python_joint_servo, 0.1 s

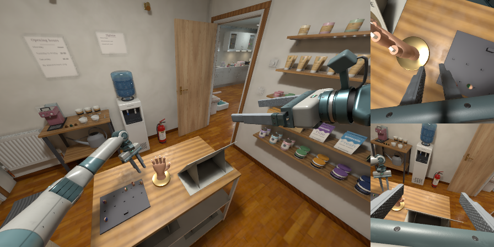R joints 73 51 -23 144 -106 89 39, 525 -185 669, 76 50 -41, 59 -80 12, 128. L joints 49 35 -37 66 71 -97 78, 673 325 163, -10 -35 -93, -90 44 -7, 32. Torso joints 892. Base. Camera 147 5 840, 85 5 -52, 6 -100 0
right.servo_j([1.272, 0.894, -0.406, 2.506, -1.846, 1.546, 0.680])
right.gripper.move(0.128)
left.servo_j([0.854, 0.605, -0.651, 1.145, 1.242, -1.700, 1.369])
left.gripper.move(0.032)
torso.move(0.892)
base.move(0.000, 0.000, 0.000)

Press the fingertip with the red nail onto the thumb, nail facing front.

right.servo_j([1.271, 0.895, -0.406, 2.505, -1.846, 1.545, 0.680])
left.servo_j([0.881, 0.602, -0.765, 1.120, 1.159, -1.702, 1.035])
